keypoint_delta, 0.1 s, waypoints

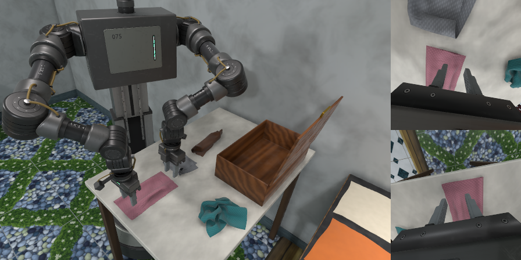R -217 748 619, 3 100 4, -77 0 64, 43. L -74 741 761, -4 100 -5, 73 -1 -69, 39. Base. Camera 822, 2 57 82, 100 -4 0

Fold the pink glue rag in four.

R507497511502500503492501490 L510486499496499496497499497 B500500500
